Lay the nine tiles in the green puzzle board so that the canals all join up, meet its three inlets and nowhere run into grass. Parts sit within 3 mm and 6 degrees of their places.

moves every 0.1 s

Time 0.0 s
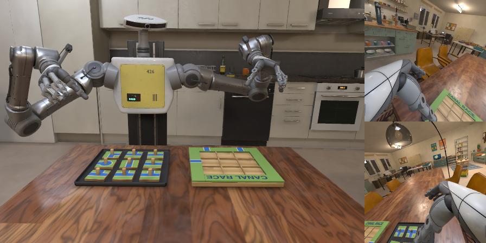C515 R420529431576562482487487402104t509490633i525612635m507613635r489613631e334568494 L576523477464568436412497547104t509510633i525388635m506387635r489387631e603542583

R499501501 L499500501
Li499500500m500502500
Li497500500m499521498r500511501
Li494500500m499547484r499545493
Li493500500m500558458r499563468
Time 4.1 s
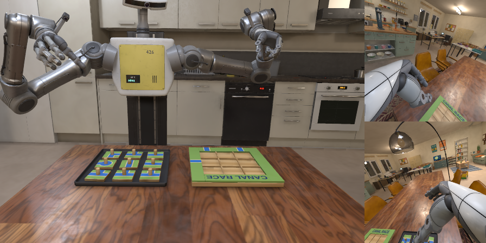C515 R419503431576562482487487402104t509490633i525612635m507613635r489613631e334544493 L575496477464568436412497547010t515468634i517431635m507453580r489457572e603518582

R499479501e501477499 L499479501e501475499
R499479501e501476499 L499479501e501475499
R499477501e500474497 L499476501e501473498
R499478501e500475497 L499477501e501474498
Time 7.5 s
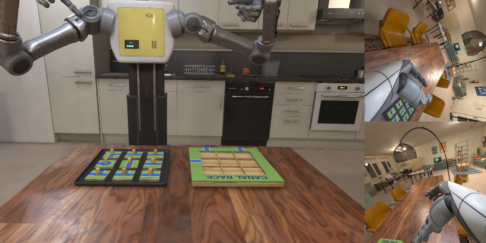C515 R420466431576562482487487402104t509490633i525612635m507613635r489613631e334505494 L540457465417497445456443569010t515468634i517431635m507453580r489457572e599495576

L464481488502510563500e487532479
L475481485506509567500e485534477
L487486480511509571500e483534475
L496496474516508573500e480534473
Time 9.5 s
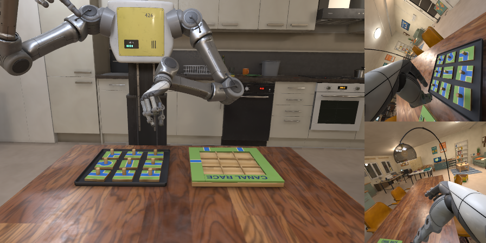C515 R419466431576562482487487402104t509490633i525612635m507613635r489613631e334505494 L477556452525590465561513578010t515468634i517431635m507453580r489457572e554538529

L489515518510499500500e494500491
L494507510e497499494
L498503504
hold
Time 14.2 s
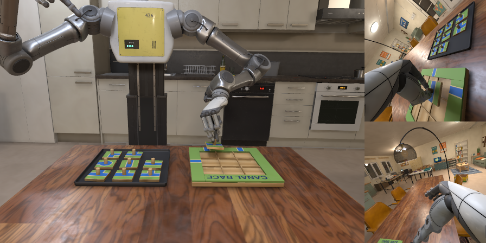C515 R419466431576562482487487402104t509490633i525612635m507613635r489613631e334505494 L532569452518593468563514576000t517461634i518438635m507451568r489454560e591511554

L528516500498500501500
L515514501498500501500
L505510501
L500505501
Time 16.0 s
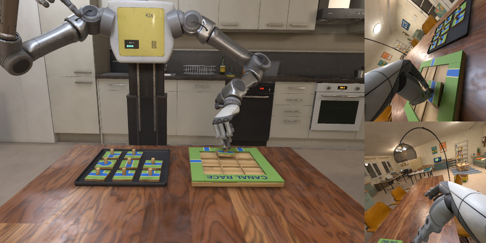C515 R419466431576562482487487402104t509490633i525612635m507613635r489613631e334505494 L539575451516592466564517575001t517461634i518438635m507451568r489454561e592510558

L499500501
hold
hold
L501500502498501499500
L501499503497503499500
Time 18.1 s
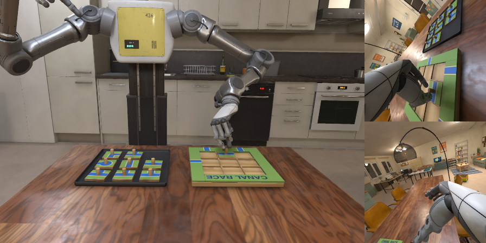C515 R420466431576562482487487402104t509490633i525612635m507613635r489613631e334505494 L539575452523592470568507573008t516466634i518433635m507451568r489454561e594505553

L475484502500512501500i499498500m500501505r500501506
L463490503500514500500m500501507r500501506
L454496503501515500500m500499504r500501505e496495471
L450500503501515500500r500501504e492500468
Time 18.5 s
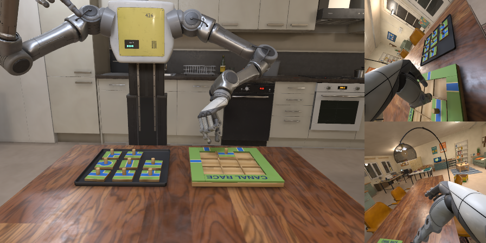C515 R420466431576562482487487402104t509490633i525612635m507613635r489613631e334505494 L527570452518592466580507559010t516468634i517431635m507453575r489456568e595501544

L449500503500515500500m500500502r500501502
L449500503500515501500m499500502
L449500503501516501500
L450500503501515500500m500500502
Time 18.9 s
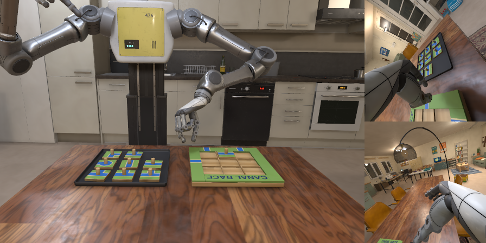C515 R419466431576562482487487402104t509490633i525612635m507613635r489613631e334505494 L503570453509593463592506538010t516468634i517431635m506452578r489457571e589504532

L450500502500515500500
L450500502500515501500
L450501503500515501500
L451502503500515500500
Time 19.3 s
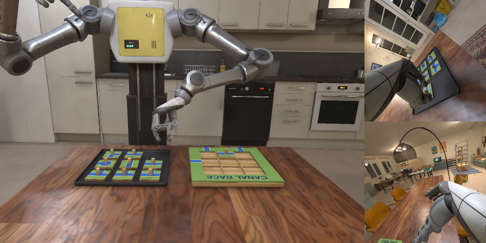C515 R419466431576562482487487402104t509490633i525612635m507613635r489613631e334505494 L482570453500592462598507517010t516468634i517431635m507453580r489457571e580506517

L451505503501515500500
L453509502501515500500
L458513502500514500500
L469512502500512501500
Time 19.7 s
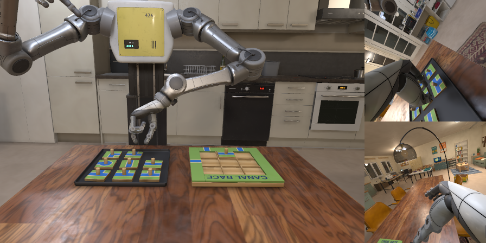C515 R419466431576562482487487402104t509490633i525612635m507613635r489613631e334505494 L462573454493593463600506496010t516468634i517431635m507453580r489457571e568507503

L481508502500508501500
L492504502500504500500
hold
hold
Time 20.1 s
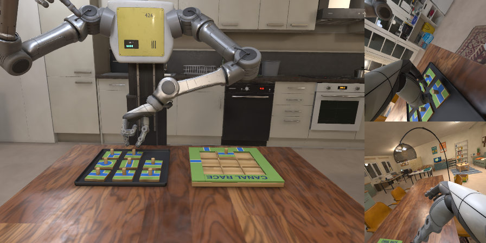C515 R419466431576562482487487402104t509490633i525612635m507613635r489613631e334505494 L456575454490593464599506488010t516468634i517431635m507453580r489457571e564506499

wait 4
L501501501
hold
hold
hold
L501507502
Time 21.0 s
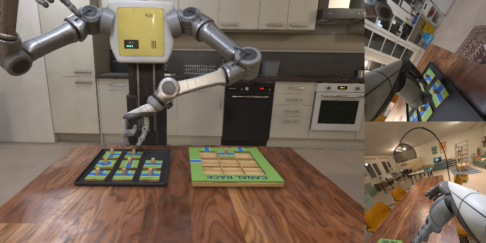C515 R419466431576562482487487402104t509490633i525612635m507613635r489613631e334505494 L457575454490593464599506488010t516468634i517431635m507453580r489457571e564506499

L501512502i500501500
L500514502t500497500i500504500
L500513501
L500510501i500504500
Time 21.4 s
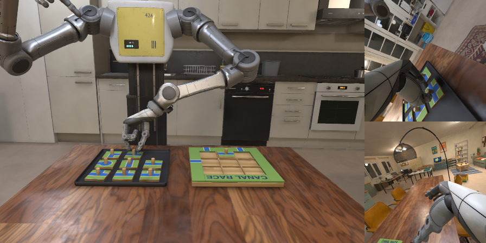C515 R419466431576562482487487402104t509490633i525612635m507613635r489613631e334505494 L457580455490593464599506488007t516466634i517434635m507452580r489457571e563509500

L501505501t500497500i500504500
L501502501i500504500
Lt500497500i500505500
L500501501t501497500i501505500
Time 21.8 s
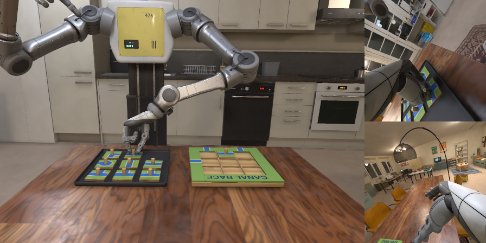C515 R419466431576562482487487402104t509490633i525612635m507613635r489613631e334505494 L457582455490593464599506488003t516464634i517437636m507452580r489457571e563510500

Lt500499500i501502499
L501499500t500495498i501506497m500501499r500500499
L503490500500498500500t501490497i502510496m500500496r500500497
L507480499500495500500t501489497
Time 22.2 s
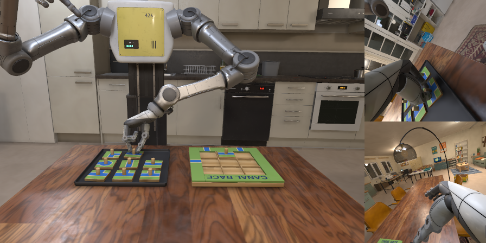C515 R419466431576562482487487402104t509490633i525612635m507613635r489613631e334505494 L457581455490593464599506488001t516463634i518439635m507453579r489457571e563509501

L519473498501489500500t501489497m500500497r500500497
L531471495501484500500t501490497i501510497m500500497r500500497
L539478493501482499500t501490497m500500497r500500497
L542488492501481499500t501490497m500500497r500500497
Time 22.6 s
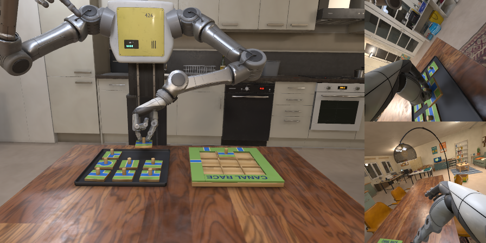C515 R419466431576562482487487402104t509490633i525612635m507613635r489613631e334505494 L469569452498593464599505509000t516462634i518439635m507452574r489457566e572508508

L544496492501481499500t501490497m500500497r500499497
L544500491501481499500
L543501492501481499500t501490497m500500497r500499497
L543501492501481499500
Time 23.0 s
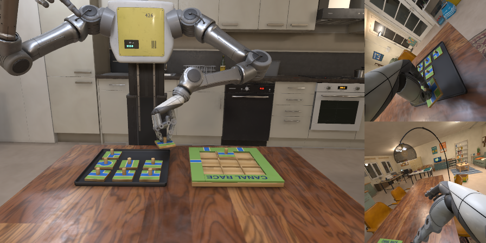C515 R419466431576562482487487402104t509490633i525612635m507613635r489613631e334505494 L485568449507594467594504533000t516462634i518439635m507452571r489456563e580508519

L544501492501481499500t501490497m500500497r500499498
L543501491500482499500e512496517
L543501491500482499500e511495515
L543501491501481499500t501490497m500499499r500499499
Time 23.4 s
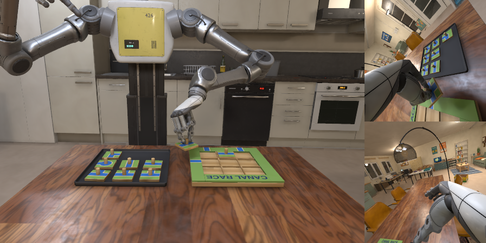C515 R419466431576562482487487402104t509490633i525612635m507613635r489613631e334505494 L506568445517594472580503560000t516462634i518439635m507452568r489455561e585507527

L544501491501481500500
L544501491501481500500
L544501491501481499500
L544501491501481499500
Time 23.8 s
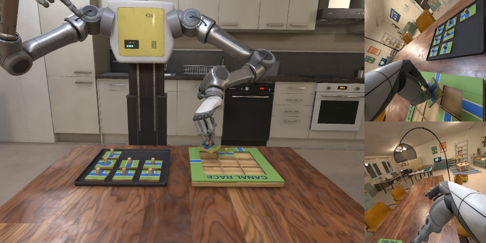C515 R419466431576562482487487402104t509490633i525612635m507613635r489613631e334505494 L523568441523595479563502577001t516462634i518439635m507451568r489454560e588506534

L543500491501482500500
L543501491501482500500
L543504492501481500500
L541508492501481500500e500500501
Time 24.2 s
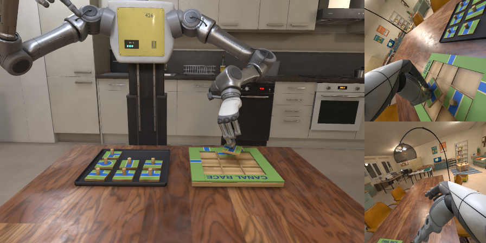C515 R419466431576562482487487402104t509490633i525612635m507613635r489613631e334505494 L544569437527596489537500593001t516462634i518439635m507451568r489454560e590506537

L533513493501481500500e496506498
L523516495500482500500e492512497
L512514498500486499500e490514496
L503509499500490499500
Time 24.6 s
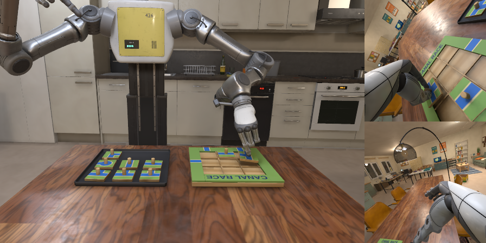C515 R420466431576562482487487402104t509490633i525612635m507613635r489613631e334505494 L555574435528596498513499599001t516462634i518439635m507451568r489454560e588510537

hold
L499502501500498500500
hold
hold
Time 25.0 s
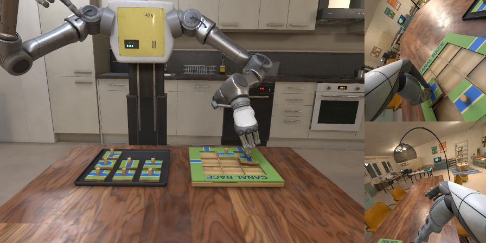C515 R419466431576562482487487402104t509490633i525612635m507613635r489613631e334505494 L555575435529596499508498600001t516462634i518439635m507451568r489454560e586512537

hold
hold
hold
L499500501
L499500500
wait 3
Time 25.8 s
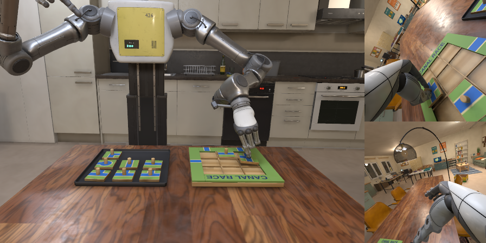C515 R419466431576562482487487402104t509490633i525612635m507613635r489613631e334505494 L555575435529596499508498600001t516462634i518439635m507451568r489454560e586512536

L499501502500498499500
L499502503501496499500
L500504502
L500504501
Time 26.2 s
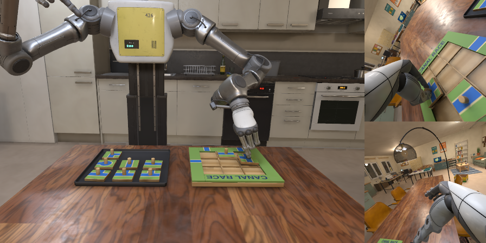C515 R419466431576562482487487402104t509490633i525612635m507613635r489613631e334505494 L555576435529596501504497600001t516462634i518439635m507451568r489454560e585513536

L501503499
L502503498
L502503499498500498500
L500503501497500497500t502492498i501507498
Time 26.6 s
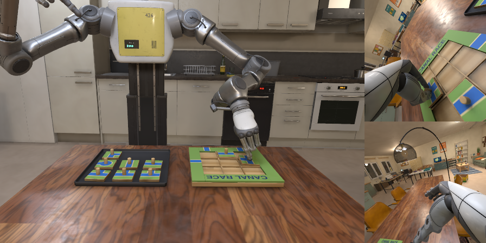C515 R419466431576562482487487402104t509490633i525612635m507613635r489613631e334505494 L555577435531595500504499600001t516463634i518440635m507451568r489454560e585513536

L497505503495500495500t500497499i500502499
L496506504494500494500t500501500i500499500
L497504503495500496500
L499502502i500499500
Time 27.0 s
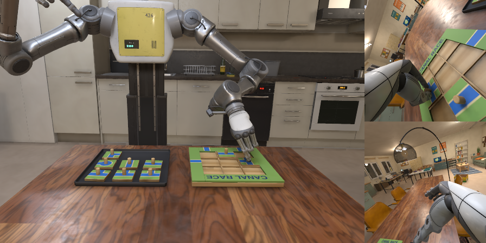C515 R419466431576562482487487402104t509490633i525612635m507613635r489613631e334505494 L555579435536593494504505600004t516464634i517438636m507451568r489454560e583517538

Lt500501500i500499500
Lt500503500i500497500
Li499497500
Li499496500m500500502r500501502
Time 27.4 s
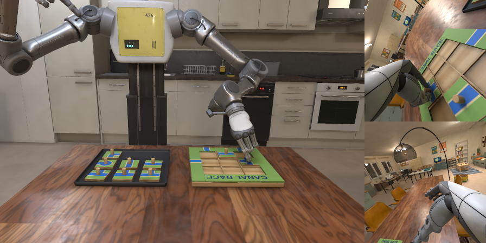C515 R419466431576562482487487402104t509490633i525612635m507613635r489613631e334505494 L555579435536593494504505600007t516466634i517435636m507451568r489454560e583518538

L499495501500501499500t500502500i499497500r500501503
L499487501500504499500t500503500i500496500m500501505r500501506
L491481499500508500500t500502500i500497500m500502507r500501506
L477480496500513500500m499501507r500501506
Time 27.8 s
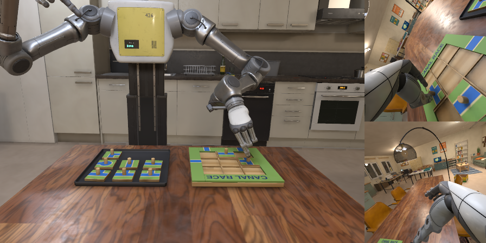C515 R420466431576562482487487402104t509490633i525612635m507613635r489613631e334505494 L552573435536593491512505599011t515469634i517431636m507453574r489455567e585515538

L463484493500516500500m499499504r500501505
L452491489500517500500m500500502e494496477
L447498488500517501500m500500502
L446500488500517501500m500500502r500500501
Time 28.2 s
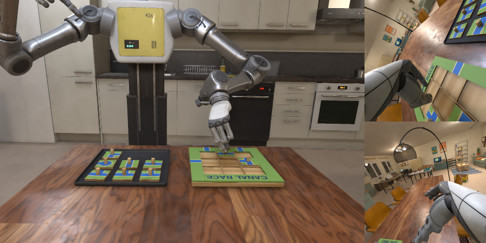C515 R419466431576562482487487402104t509490633i525612635m507613635r489613631e334505494 L532570430533593482536505593011t515469634i517430636m507453578r489456571e582514530

L446501489500518501500m500500502
L446500488499518500500m500500502
L447500488499518500500
L446500488500517501500e481496468
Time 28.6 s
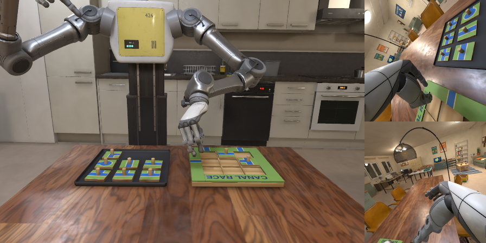C515 R419466431576562482487487402104t509490633i525612635m507613635r489613631e334505494 L509570424528592473559505580011t515469634i517430636m507453580r489456571e574516520

L446501488500517501500
L446503488500518501500
L449507489500518501500
L452511489500518501500
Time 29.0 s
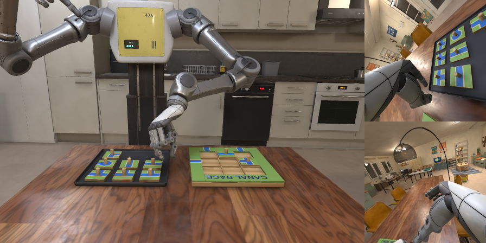C515 R419466431576562482487487402104t509490633i525612635m507613635r489613631e334505494 L489571419521592468576505565011t515469634i517430636m507453580r489456571e565515507

L461513491500515501500
L474510494500512501500
L486506498500507501500
hold
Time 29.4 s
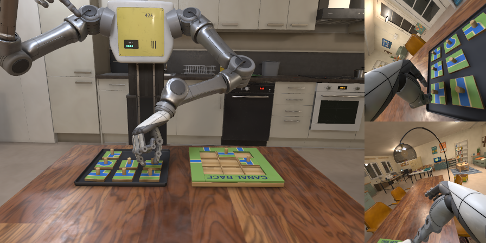C515 R419466431576562482487487402104t509490633i525612635m507613635r489613631e334505494 L476575416514593465586506551011t515469634i517430636m507453580r489456571e558514500

hold
L501501501
hold
hold
hold
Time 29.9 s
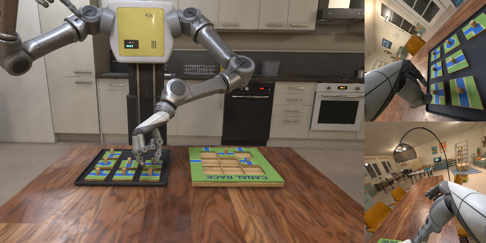C515 R419466431576562482487487402104t509490633i525612635m507613635r489613631e334505494 L476575416514593465586506551011t515469634i517430636m507453580r489456571e558515500

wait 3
L501500501
hold
hold
L501501501
hold
hold
L500506501
L500512501t500499500i500502500
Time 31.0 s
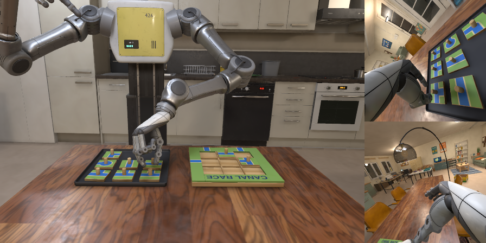C515 R419466431576562482487487402104t509490633i525612635m507613635r489613631e334505494 L476576416514593465586506551011t515469634i517430636m507453580r489456571e558515500

L500515501t501496500i500506500
L501513500
L501509501t500496501i500506500
L501505501t501497501i501506500
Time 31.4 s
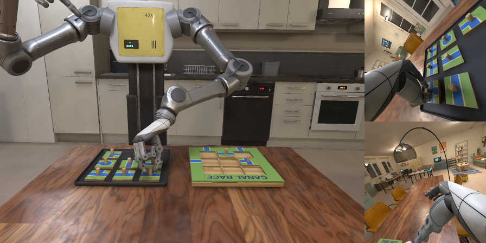C515 R419466431576562482487487402104t509490633i525612635m507613635r489613631e334505494 L476581416514593465586506551005t516465634i517435636m507453580r489456571e556517501

L500502501499501500500t501496500i501506500
L500501501t501494500i501507500
L500501501500500500500t501495498i501504498
Lt501491497i501508496m500500498r500500498
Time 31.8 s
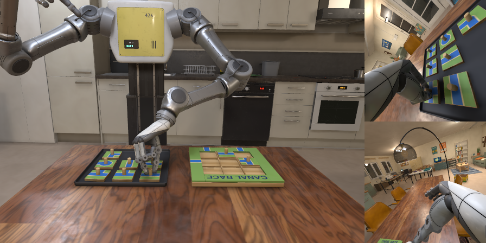C515 R419466431576562482487487402104t509490633i525612635m507613635r489613631e334505494 L476582416514593465586506550001t516463635i517439637m507453580r489456571e556518502

L501499501t501487495i502512494m500500496r500500497
L503490502t501488496r500500497
L507480503500500499500t501488496i502512496m500500497r500500497
L520472509501500499500t501488496m500500497r500500497
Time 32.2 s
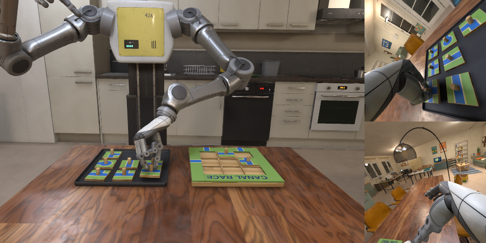C515 R419466431576562482487487402104t509490633i525612635m507613635r489613631e334505494 L478577416514593465586506550000t516462634i517439635m507453576r489456568e558515501

L535470515502500499500t501488496m500500497r500500497
L547477520502500498500t501489497m500500497r500500497e542466512
L552488522502500498500t501489497m500500497r500499497e541468518
L553496523502500498500
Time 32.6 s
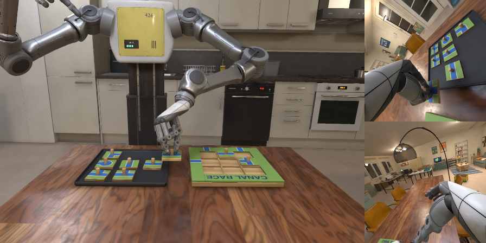C515 R419466431576562482487487402104t509490633i525612635m507613635r489613631e334505494 L492568422516593466586503550000t516462634i517439636m507452573r489456564e574504507

L553500523503500498500t501488497m500500497r500499497
L552505522503500498500t501488497m500500497r500499498
L549508520502500498500t501488497
L539514517502500498500t501488496m500499498r500499499
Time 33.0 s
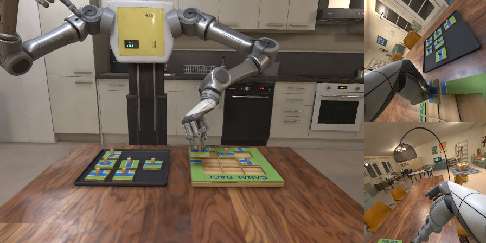C515 R419466431576562482487487402104t509490633i525612635m507613635r489613631e334505494 L516569433519593470586499550000t516462635i517439636m507452569r489454561e587495519

L526516512502500498500t501488496
R499501501 L513515506t501488496
L504510502501500499500t501489497
L500505501501500499500t501489497
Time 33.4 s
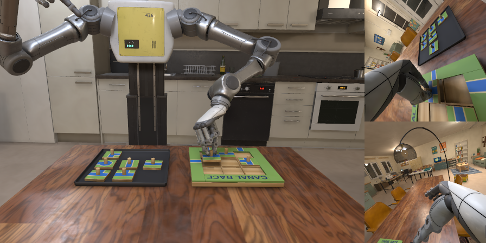C515 R419466431576562482487487402104t509490633i525612635m507613635r489613631e334505494 L524574435520594471586497550001t516462634i517439636m507451568r489454560e589494522

Lt501489497
Lt501488496
Lt501488496
Lt501488496
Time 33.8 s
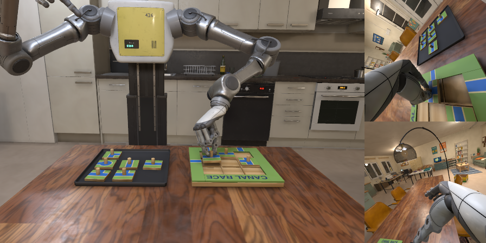C515 R419466431576562482487487402104t509490633i525612635m507613635r489613631e334505494 L524575436521594472586496550001t516462634i517439636m507451568r489454560e589494522

Lt501489497
Lt501489497
Lt501489497
Lt501488496
Lt501488496
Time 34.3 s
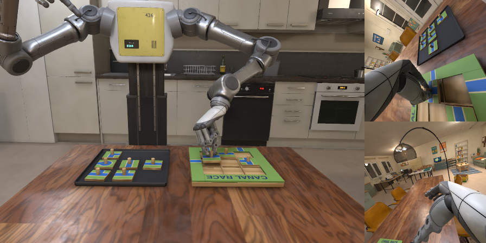C515 R419466431576562482487487402104t509490633i525612635m507613635r489613631e334505494 L524575436521594472586496550001t516462634i517440636m507451568r489454560e589494522

L499500501t501488496
Lt501489497
Lt501489497
L499501501t501488497
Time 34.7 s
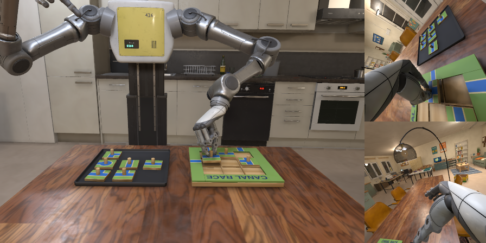C515 R419466431576562482487487402104t509490633i525612635m507613635r489613631e334505494 L523575436521594472586496550001t516462634i517440636m507451568r489454560e589494522

Lt501488496
Lt501488496
L500501501500500499500t501488496
L499503501501500497500t501488497
L499505501501500497500t501489497
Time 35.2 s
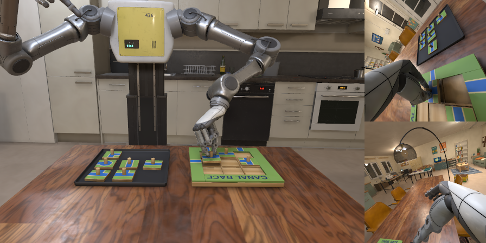C515 R419466431576562482487487402104t509490633i525612635m507613635r489613631e334505494 L524576436523593473586494550001t516462634i517439636m507451568r489454560e589495521

L499505501t501488497
L499504500t501488496
L497503499t501488496
L497502499t501488496
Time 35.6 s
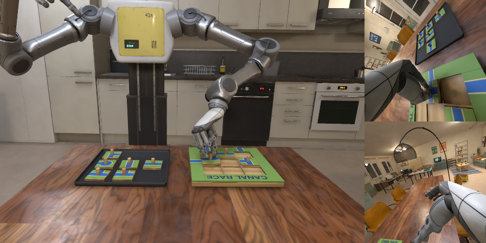C515 R419466431576562482487487402104t509490633i525612635m507613635r489613631e334505494 L523577435524593473586492550001t516462634i517439636m507451568r489454560e588496520

L499503500498500501500t501489497
L501504502496500504500t500494498i501506498
L502505504494500506500t500499500i500499500
L503505504494500506500t500499500
